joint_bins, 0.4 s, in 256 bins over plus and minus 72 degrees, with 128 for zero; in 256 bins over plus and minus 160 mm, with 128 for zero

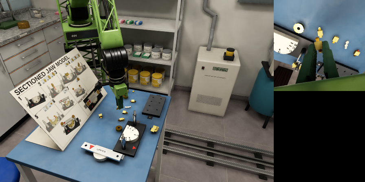R joints -3 54 95 3 29 87, 926 53 943, 3 2 -100, -100 -6 -3, 14. Torso joints 816. Base. Camera 1601 -105 1513, -77 28 -57, 34 94 -1

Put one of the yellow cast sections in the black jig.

135 132 117 172 143 89 0 128 128 128 128
